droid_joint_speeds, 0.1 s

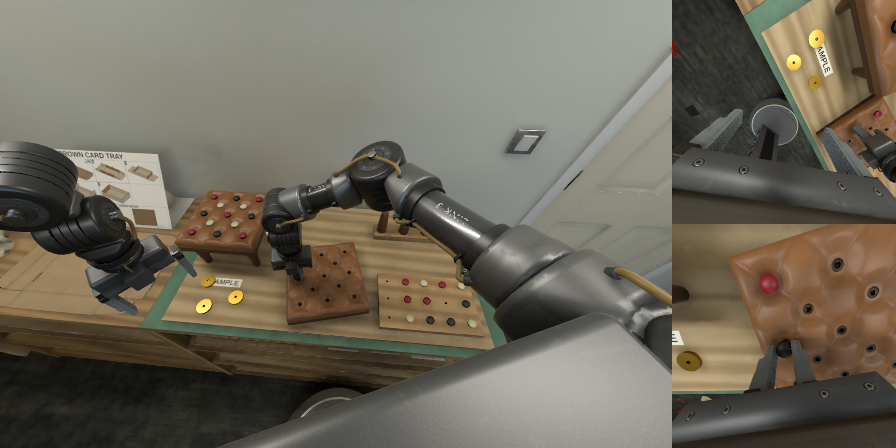R joints 83 -5 -116 73 -64 0 -2, 510 -1 91, 1 0 -100, -15 -99 0, 22. L joints 112 40 -117 125 -70 7 21, 437 271 285, 0 0 -100, 48 -88 0, 110. Torso joints 903. Base. Head -16 49. Camera 122 -21 747, 64 -18 -75, -27 -96 0

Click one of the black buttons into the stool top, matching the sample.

[0.10, 0.05, 0.08, 0.11, -0.07, 0.04, 0.04, 1.00, 0.00, 0.00, 0.00, 0.01, 0.00, 0.00, 0.01, 0.00, 0.001, 0.000, 0.000, 0.00, 0.00, 0.00]
